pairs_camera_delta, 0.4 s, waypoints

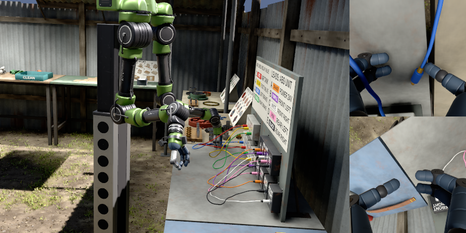R 29 213 1531, 20 97 13, 41 -21 89, 24, tips 0 -21 129, 12 20 131, -12 20 130. L 294 198 2435, 12 98 18, 35 -22 91, 52, tips 0 34 131, 12 -36 131, -12 -33 132. Base. Camera 766, 5 -97 -24

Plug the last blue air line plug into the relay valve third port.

R: position x=+0 y=+0 z=+0 rotation rx=+0.1 ry=-0.4 rz=+0.2 grip=-1 thumb thumb_x=+0 thumb_y=+0 thumb_z=-1 index index_x=+0 index_y=+1 index_z=+0 middle middle_x=+0 middle_y=+0 middle_z=+0 | L: position x=+0 y=-17 z=-12 rotation rx=+0.0 ry=+0.5 rz=+0.0 grip=+1 thumb thumb_x=+0 thumb_y=+1 thumb_z=+0 index index_x=+0 index_y=-1 index_z=+1 middle middle_x=+0 middle_y=+0 middle_z=+0 | base forward=+0 left=+0 turn_left=+0.0
